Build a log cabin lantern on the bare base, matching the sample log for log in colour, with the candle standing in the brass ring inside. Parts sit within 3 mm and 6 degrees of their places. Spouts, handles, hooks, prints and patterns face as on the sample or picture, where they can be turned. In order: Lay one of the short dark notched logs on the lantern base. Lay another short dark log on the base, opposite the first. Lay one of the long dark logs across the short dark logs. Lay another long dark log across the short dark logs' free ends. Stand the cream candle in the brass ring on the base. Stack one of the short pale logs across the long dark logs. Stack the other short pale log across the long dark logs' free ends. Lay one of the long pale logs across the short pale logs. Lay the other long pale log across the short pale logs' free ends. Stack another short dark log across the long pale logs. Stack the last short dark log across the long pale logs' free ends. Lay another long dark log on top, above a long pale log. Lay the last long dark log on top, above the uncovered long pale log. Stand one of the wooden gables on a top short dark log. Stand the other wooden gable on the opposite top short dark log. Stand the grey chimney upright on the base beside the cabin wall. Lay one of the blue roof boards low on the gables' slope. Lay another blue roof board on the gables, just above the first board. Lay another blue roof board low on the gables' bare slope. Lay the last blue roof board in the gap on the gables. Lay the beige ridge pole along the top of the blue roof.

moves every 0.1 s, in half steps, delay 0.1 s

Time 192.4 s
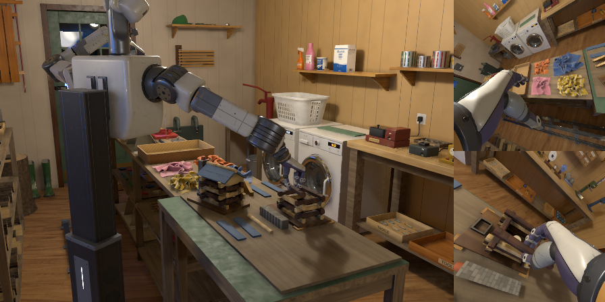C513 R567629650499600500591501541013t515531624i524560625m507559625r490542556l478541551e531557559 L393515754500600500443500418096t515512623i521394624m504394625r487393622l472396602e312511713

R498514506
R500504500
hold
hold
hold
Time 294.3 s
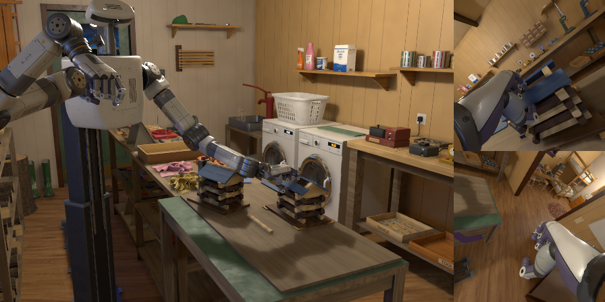C513 R422530517500600500591500458028t516517607i516577608m506544574r490540566l479539559e338536524 L567629652551583524425556466020t517478607i517430608m506455563r490458556l478458551e466585691

Lt499507500i499493499m500501503r500501502l500501501
Lm500500506r500503503l501502505
Lt500502499m500500506r500502506l500502503
Li500499500m500500506r500501504l501502506
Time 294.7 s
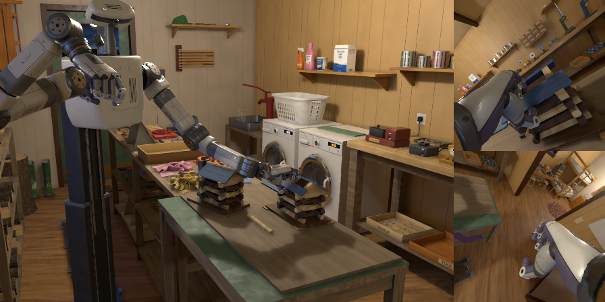C513 R422530518500600500591500458028t516517607i516577608m506544574r490540566l479539559e338536524 L567629652551583524425556466029t516484607i516423607m506456567r490460559l478460554e466585691

Lm500501505r500500503
Lt500499500m500501504r500500502l501501504
Lm500500503r500500502
Lr500500502
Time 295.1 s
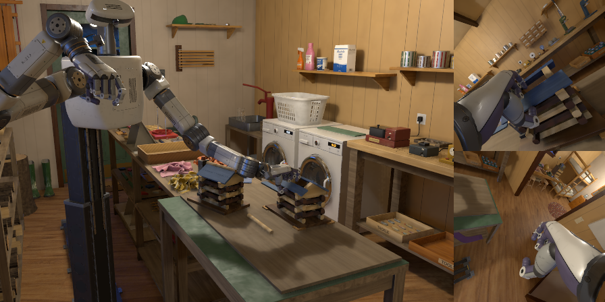C513 R422530517500600500591500458028t516517607i516577608m506544574r490540566l479539559e338536524 L567629652551583524425556466029t516483607i516423607m506457573r490460563l479461558e466585691

L500490500r500500502l500500501
L500472500r500500502e507496512
L499446504
L500420508
L498410529499500504500
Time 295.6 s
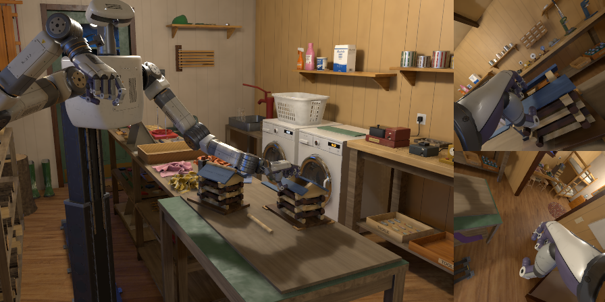C513 R422530517500600500591500458028t516517607i516577608m506544574r490540566l479539559e338536524 L567623652551583524425556466028t516483607i516423607m506456574r490460566l479461560e467585693

L497414557495500509500
L494436588494498513500
L493464608493498517500e495502592
L492486618493500519500e491500599
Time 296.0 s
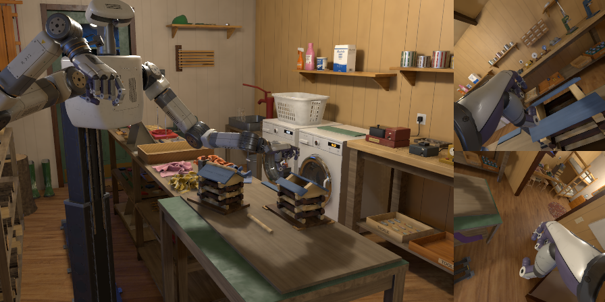C513 R422530517500600501591500458028t516517607i516577608m506544574r490540566l479539559e338536524 L566607663546586522422551464028t516483607i516423607m506456574r490460566l479461560e468586705

L492494618491500518500e486496596
L492498618491500518500e483492591
L492498618491498518500e482486588
L492498618491498518500
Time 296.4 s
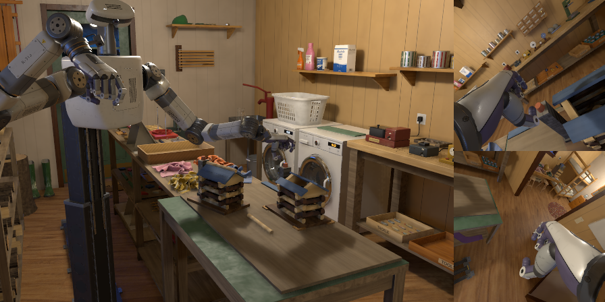C513 R422530518500600500591500458028t516517607i516577608m506544574r490540566l479539559e338536524 L564605687534592517416538461028t516483607i516423607m506456574r490460566l479461560e465585725

L492498618491498518500
L492500618493500519500
L494500619493500519500
L494498619491500518500
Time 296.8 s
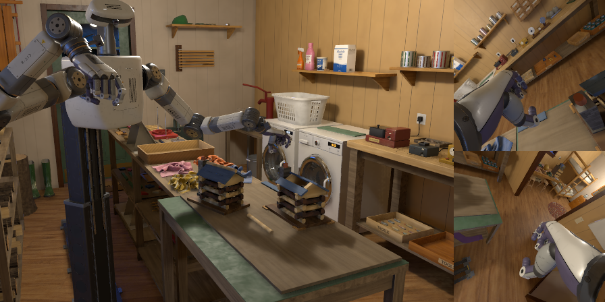C513 R422530517500600500591500458028t516517607i516577608m506544574r490540566l479539559e338536524 L561605711522597511412524459028t516483607i516423607m506456574r490460566l479461560e461581742

L492498618491498518500e481460569
L491506616491498516500
L493518616493500517500
L493544602494500515500
